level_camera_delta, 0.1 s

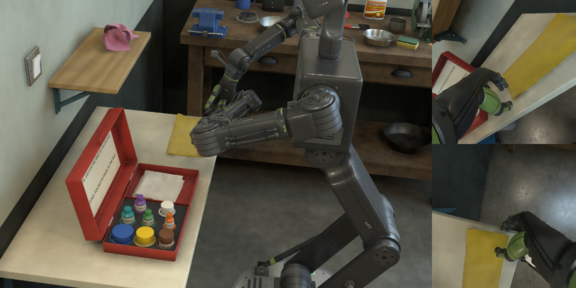R 23 1086 1967, -57 59 -57, 16 76 63, 48, tips 15 17 124, 23 76 125, 6 85 126, -10 40 66, -21 39 59. L 13 1081 1708, -20 97 -14, 97 18 -17, 34, tips 15 -22 125, 23 -71 125, 6 -71 125, -10 -40 66, -22 -40 59. Base. Camera 1965, 3 53 85, 100 -5 0

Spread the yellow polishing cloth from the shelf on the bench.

R501498510500500500505t500496500i500504500m500500499r500500500l500500500 L501489496500500500501t500500500i500500500m500499500r500500500l500500499 B500500500
